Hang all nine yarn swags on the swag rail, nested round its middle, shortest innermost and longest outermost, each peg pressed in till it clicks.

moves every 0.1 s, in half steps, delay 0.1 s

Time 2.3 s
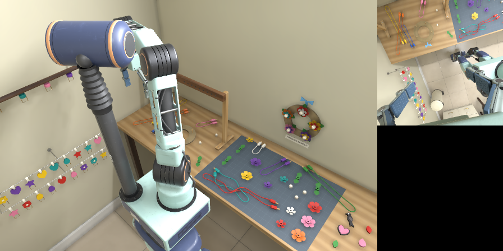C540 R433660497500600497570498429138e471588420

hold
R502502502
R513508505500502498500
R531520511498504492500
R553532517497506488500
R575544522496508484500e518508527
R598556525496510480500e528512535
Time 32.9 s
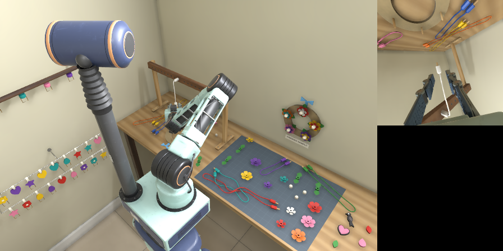C540 R460732563502531595400500503037e515648474

R502506516
R499502506500502500500
hold
hold
hold
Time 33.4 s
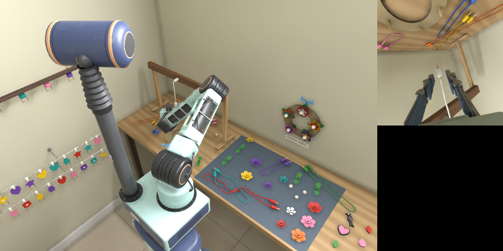C540 R460733566508531595400500509037e513650476

R502502508
R505504515
R506506519
R504506520
R502504516
R501504512
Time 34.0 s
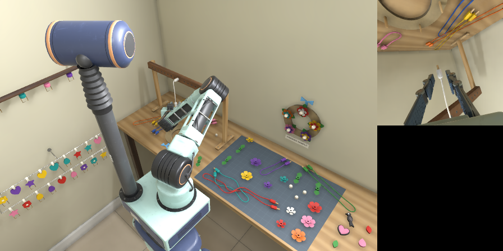C540 R461735571508531595400500508037e512652476

hold
hold
R500500500500500500464
hold
hold
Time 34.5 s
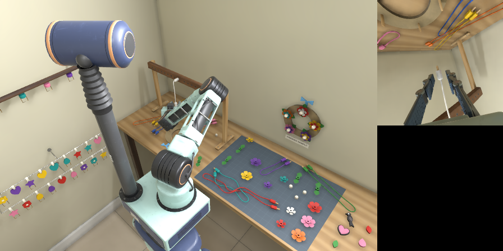C540 R461735572508531595400500508036e512652477

hold
hold
hold
hold
hold
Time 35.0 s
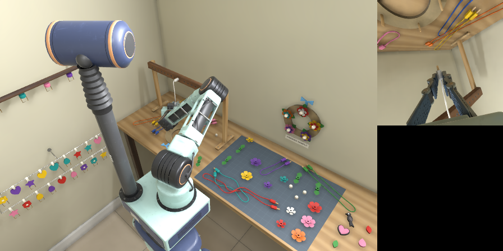C540 R461735572508531595400500509014e512652477

R489494488
R478488476498498500500
R473478463494490499500e499458486
R476470456487478499500
R491464451475462499500
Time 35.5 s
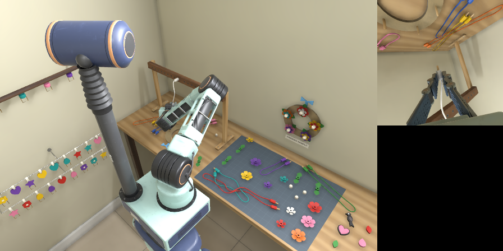C540 R457731566503534594400501503014e513644473

R505462450467448497500
R514462452461438492500
R515466458460436488500
R514466470462436484500
R514468478465436479500
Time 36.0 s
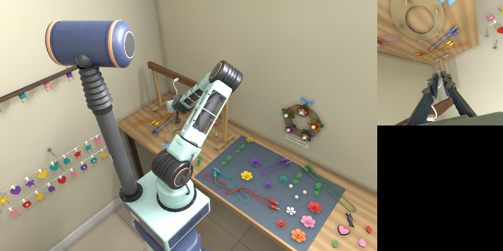C540 R459722554465562571411501455014e521619450

R511470487468436474500
R509472494471438472500e462498531
R508470500475436469500
R510474506478438466500
R508474508483438463500
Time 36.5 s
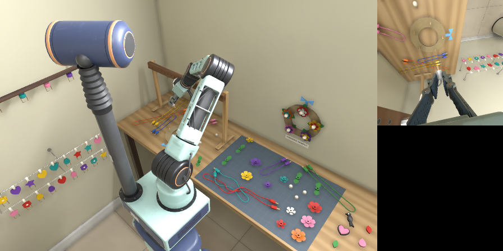C540 R462714551455586525452500412014e510619457

R507476511487438460500
R507476513493438459500
R506476517497436458500
R506476519501436459500
R506476519507438457500
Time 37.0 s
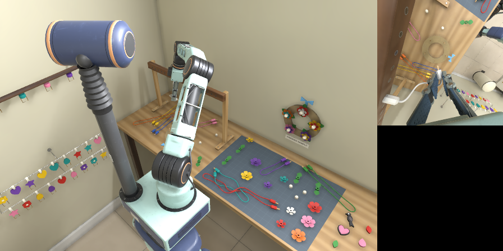C540 R464708554480598500503500400014e496624470

R507476521514438460500
R507474523516436462500e468480493
R510472526520436463500
R515470529524438468500
R519474529518458480500
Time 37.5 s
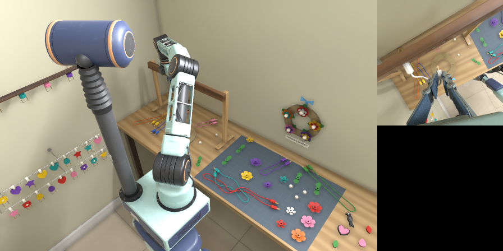C540 R467700561517598514563500422014e484619468

R522482526508482492500
R517492519
hold
hold
hold
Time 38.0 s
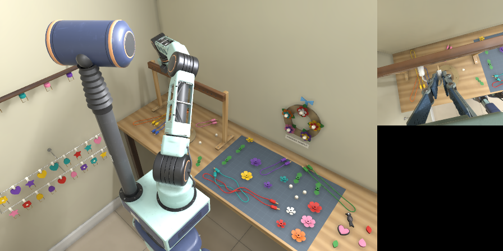C540 R470696566521595522573500432014e485618468

hold
hold
R503502503
R508502506
R510502510
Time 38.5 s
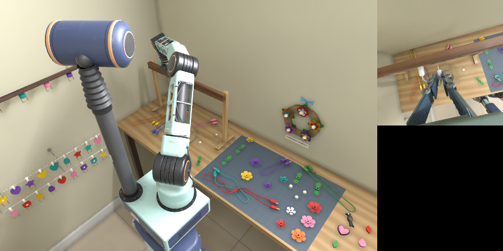C540 R471697566521595522573500432014e485619468

R513500511
R511500512
R513500511
R516500517
R519500520
